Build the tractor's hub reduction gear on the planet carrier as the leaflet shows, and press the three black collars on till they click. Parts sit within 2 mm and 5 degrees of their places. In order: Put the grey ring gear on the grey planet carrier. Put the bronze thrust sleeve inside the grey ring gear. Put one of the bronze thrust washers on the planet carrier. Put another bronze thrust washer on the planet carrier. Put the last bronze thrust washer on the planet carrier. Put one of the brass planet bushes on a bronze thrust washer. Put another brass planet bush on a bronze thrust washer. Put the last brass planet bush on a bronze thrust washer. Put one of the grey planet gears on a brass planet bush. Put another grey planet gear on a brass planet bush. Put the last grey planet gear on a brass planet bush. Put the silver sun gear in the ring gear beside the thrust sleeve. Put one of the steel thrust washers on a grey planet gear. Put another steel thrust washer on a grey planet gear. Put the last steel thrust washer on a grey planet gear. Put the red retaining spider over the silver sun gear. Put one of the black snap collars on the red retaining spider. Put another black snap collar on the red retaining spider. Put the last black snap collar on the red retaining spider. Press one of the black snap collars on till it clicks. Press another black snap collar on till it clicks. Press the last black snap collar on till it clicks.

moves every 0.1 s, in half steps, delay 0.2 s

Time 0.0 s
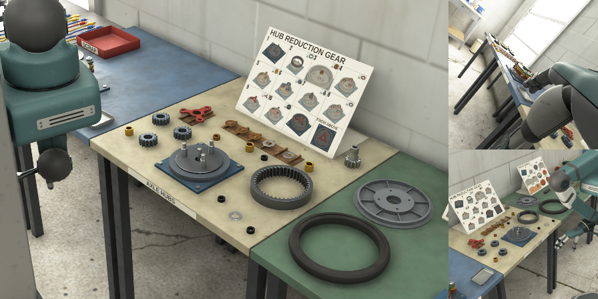C532 R399729604484588545479452585096t515488623i521606624m504606625e400632615

hold
B500500502
B500500508
B500500517
B500500527
B500500535
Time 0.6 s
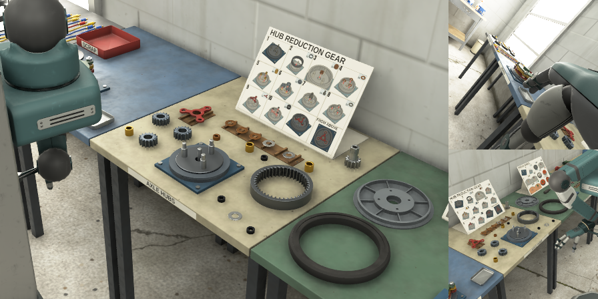C532 R398729604483588545478452585096t515488623i521606624m504606625e399632615

B500500543
B500500551
R498500500 B500500558
B500500564
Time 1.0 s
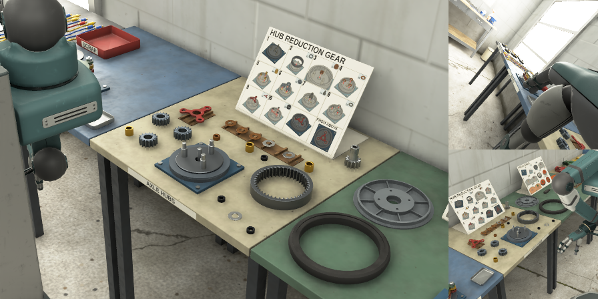C532 R390729602479588543470452582096t515488623i521606624m504606625e391632614

B500500570
B500500575
B500500580
B500500582
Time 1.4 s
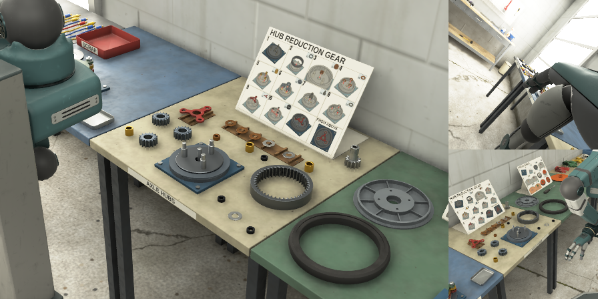C532 R378729598472588539457452576096t515488623i521606624m504606625e376632609

B500500585
B500500587
B500500589
B500500588
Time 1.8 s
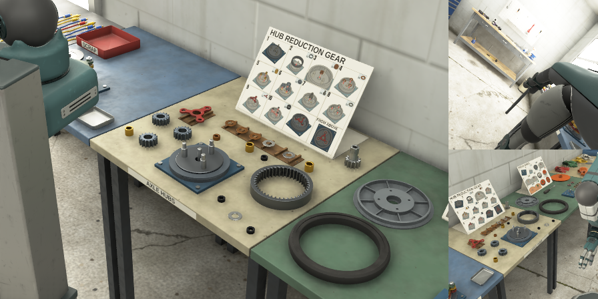C532 R361729587463588530438452562096t515488623i521606624m504606625e359632599

B500500587
B500500585
B500500583
B500500578
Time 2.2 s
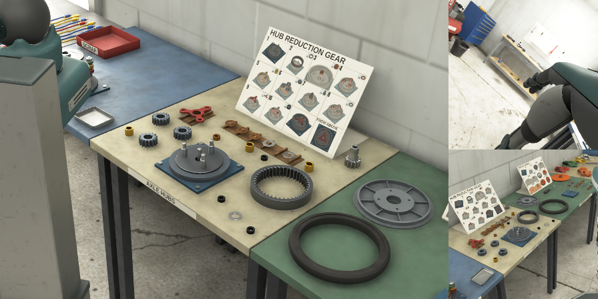C532 R348729573456588520425452545096t515488623i521606624m504606625e343632584

B500500573
B500500568
B500500563
B500500556
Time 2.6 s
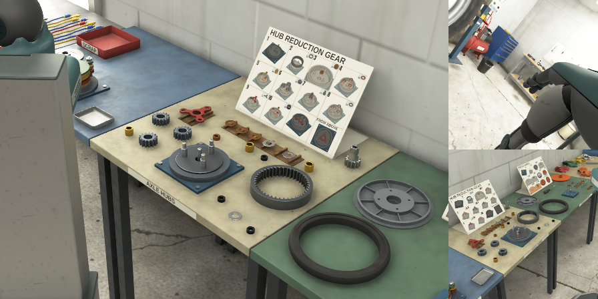C532 R340729559453588510417452527096t515488623i521606624m504606625e332632567

B500500548
B500500540
B500500532
B500500524
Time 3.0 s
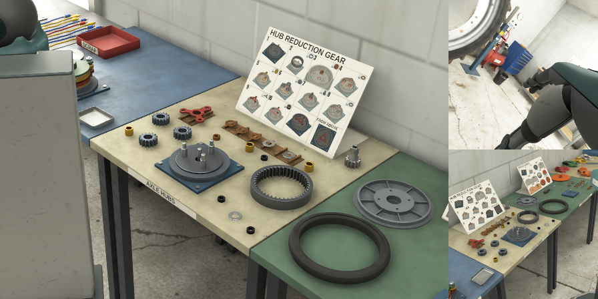C532 R336729547452588503413452514096t515488623i521606624m504606625e327632554

B500500515
R502500502
B503500496
B508500485
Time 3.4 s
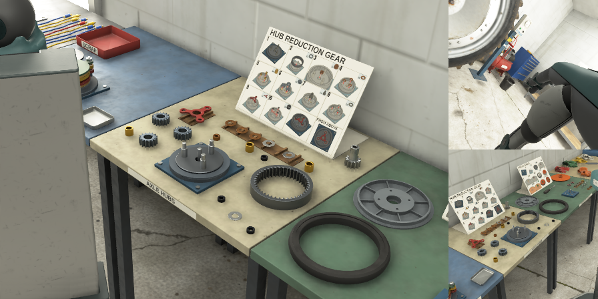C532 R335729543452588500413452509096t515488623i521606624m504606625e325632548

B515500473
B521499461
B526499451
B531498443
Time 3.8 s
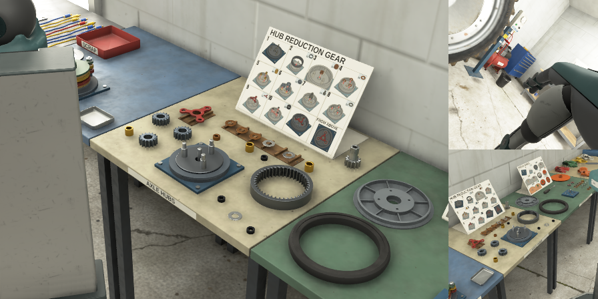C532 R335729550452588503413452513096t515488623i521606624m504606625e325632554

B535498436
B539497428
R501500504 B542497423
B545497420
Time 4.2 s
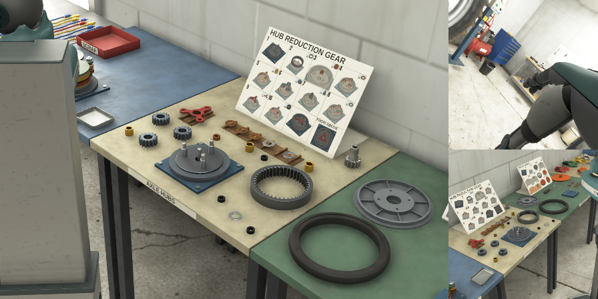C532 R337729576453588511417452528096t515488623i521606624m504606625e328632579

B545497419
B546496415
B545496416
B544496420
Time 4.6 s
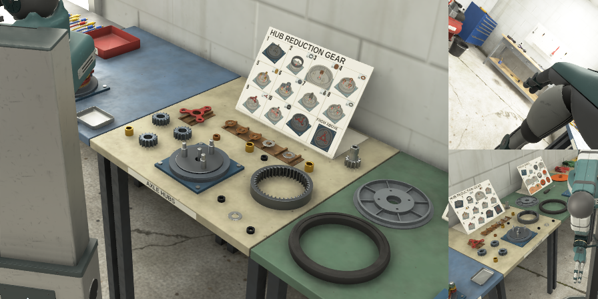C532 R345729605456588520424452544096t515488623i521606624m504606625e338632614

B542497425
B540497430
B536497436
B531498443
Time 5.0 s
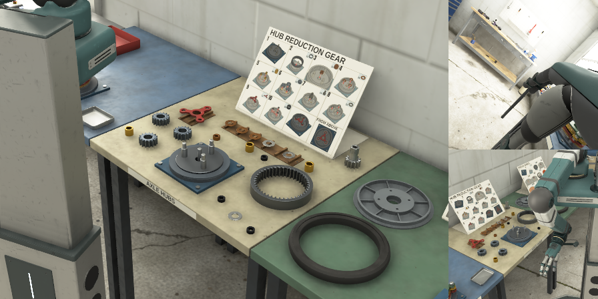C532 R364729639463588530438452562096t515488623i521606624m504606625e357632646

B526498454
B520499464
R498498498 B515499473
B508499484
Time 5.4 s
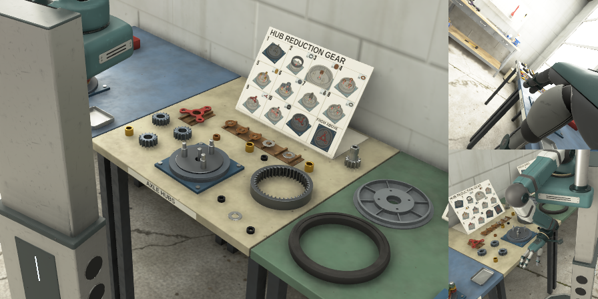C532 R380729657468588536448452571096t515488623i521606624m504606625e375632667

R498500498 B503499491
B500499487
B500499473
B500499457
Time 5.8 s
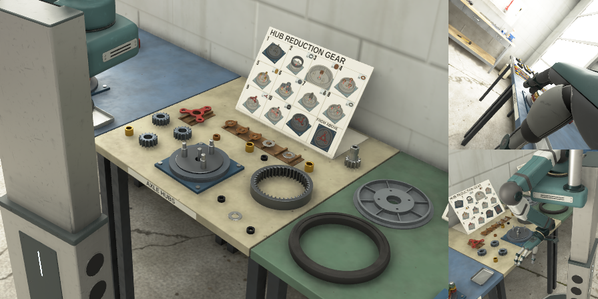C532 R384729661469588537451452573096t515488623i521606624m504606625e381632672

R504500503 B500499444
B500499434
B500499427
B500499423
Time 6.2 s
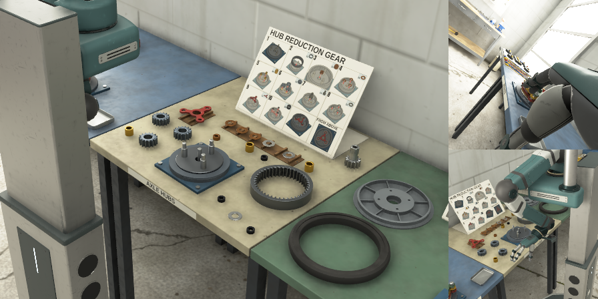C532 R393729666474588541461452579096t515488623i521606624m504606625e389632676

R502500500 B499499423
B499499425
B499499430
B500499438
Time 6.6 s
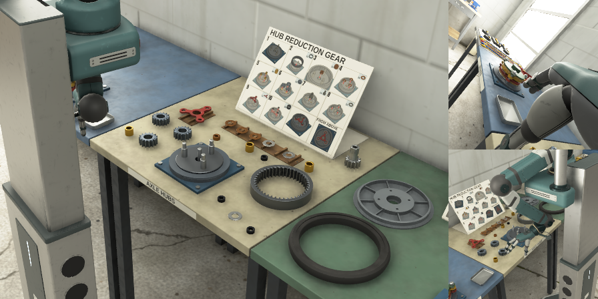C532 R409729670484588545479452585096t515488623i521606624m504606625e407632681

B500499451
B500499465
B499499480
hold
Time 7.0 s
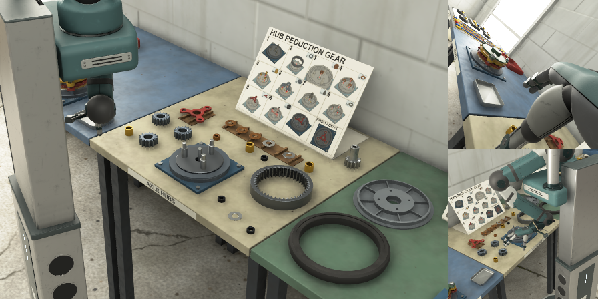C532 R422729671491588547493452588096t515488623i521606624m504606625e423632682

R498500500
hold
hold
hold
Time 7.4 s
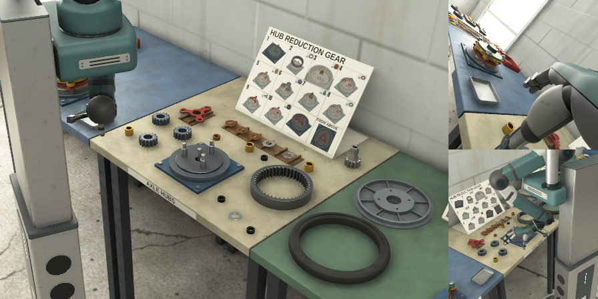C532 R423729671492588547495452588096t515488623i521606624m504606625e426632682

R523496505496510499500t500510501i500490501m500489500 B500500500
R529496508496512499500t500512501i500488501m500488500
R522498505498508500500t500513501i500487501m500488500
Rt500512500i500489500m500488500
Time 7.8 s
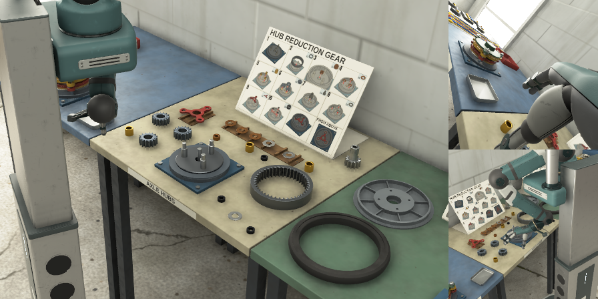C532 R426729671495588546498454589092t515493624i521600626m504601625e428631682

Rt500512500i500489500m500488500
Rt500512500i500490500m500488500
Rt500512500i500489500m500488500
Rt500511500i500489500m500488500
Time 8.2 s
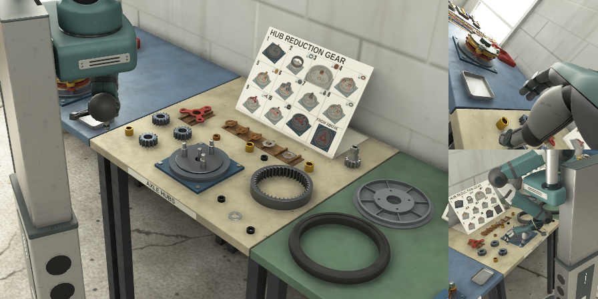C532 R427729672495589546500454589062t515508624i521585626m504586625e431631682

R500498500t500505499i500496499m500498499
Rt502525494i500483496m500491497
Rt500502500i500498500m500498500
Rt501516497i500487498m500492499
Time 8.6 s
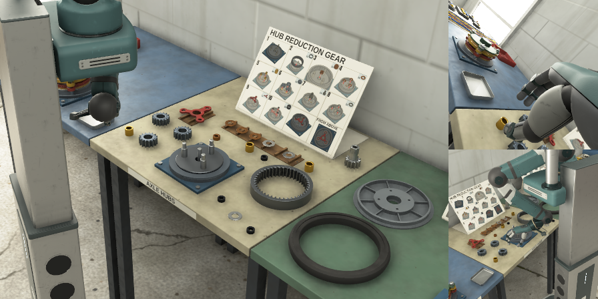C532 R427729672495589546500454589040t515519624i521575625m504575625e431630682

Rt499491503i500506502m500501502
hold
Rt499490502m500503501
hold
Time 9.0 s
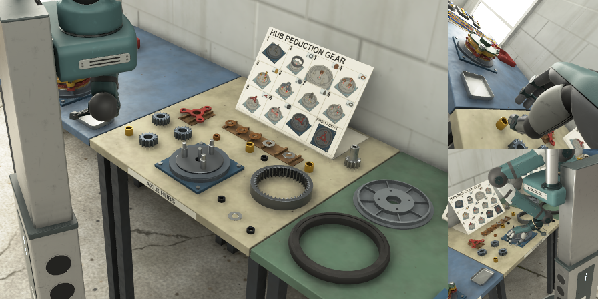C532 R427729672495589546500454589025t516529623i521567625m504570625e431630683

hold
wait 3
R498512528494500499500
R500524557488500498500
R517526577484506498500
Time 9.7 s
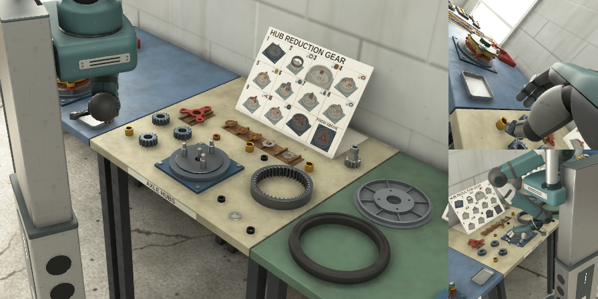C532 R427729672495589546500454589035t515522625i521572626m504572625e431630682

R539522580484514500500
R569516568484524500500
R594510548484530500500
R610504525486534500500
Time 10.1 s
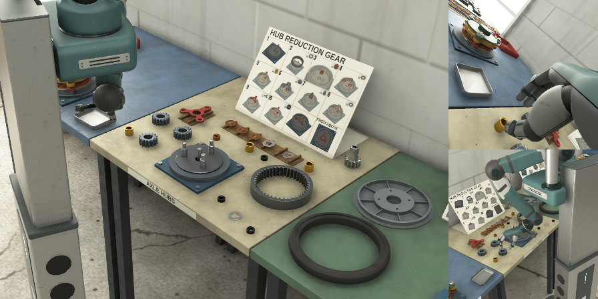C532 R431734685498593538504462593036t515522625i521572626m504572625e435621685

R613502512488534500500
R614502496490534501500
R615500484490534501500
R613502471492534501500
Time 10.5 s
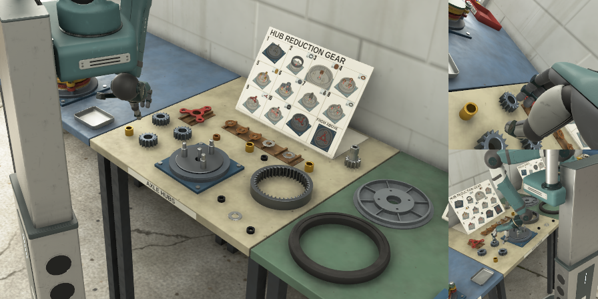C532 R451736692504596528525472593036t515522625i521572626m504572625e453612684

R612500467492534503500
R610502463492534503500
R609502459494534503500
R606502450494532501500
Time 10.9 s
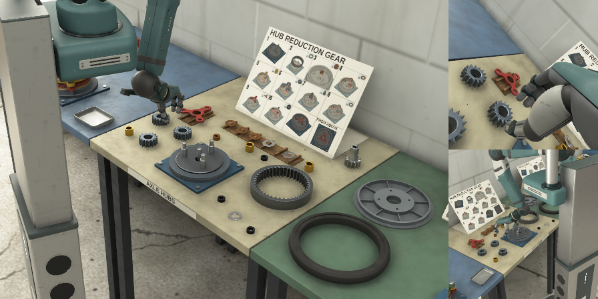C532 R474736687508598521547478586036t515522625i521572626m504572625e473608677

R601502439494532503500
R595502428494532503500
R588504421493534505500
R582506417493532505500
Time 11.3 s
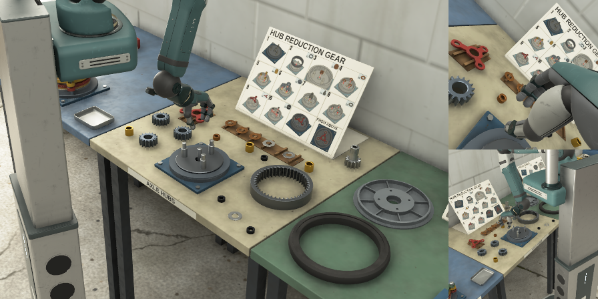C532 R495737677510599514566483573036t515522625i521572626m504572625e490605665

R579506414493532505500
R577508412495532505500
R577510412495532505500
R575514410495532507500
